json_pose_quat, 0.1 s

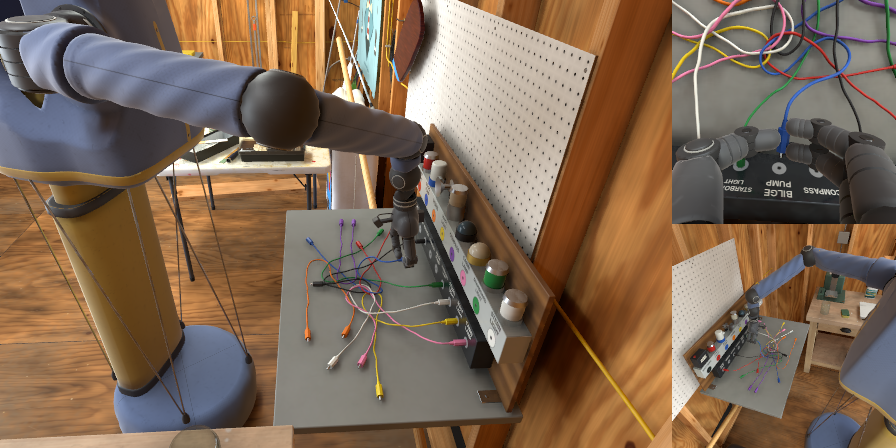R 819 17 94, 9 5 -99, -37 93 1, 5, tips 0 -15 159, 15 11 161, -15 13 160. Base. Camera 875 -968 837, -21 81 -54, 97 26 1
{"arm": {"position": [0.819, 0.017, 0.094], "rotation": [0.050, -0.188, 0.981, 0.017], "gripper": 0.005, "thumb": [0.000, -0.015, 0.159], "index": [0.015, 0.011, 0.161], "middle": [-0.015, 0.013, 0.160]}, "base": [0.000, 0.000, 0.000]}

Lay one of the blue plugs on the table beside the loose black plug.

{"arm": {"position": [0.779, -0.012, 0.110], "rotation": [0.048, -0.188, 0.981, 0.017], "gripper": 0.000, "thumb": [0.000, 0.003, 0.145], "index": [0.015, -0.002, 0.154], "middle": [-0.015, -0.003, 0.151]}}
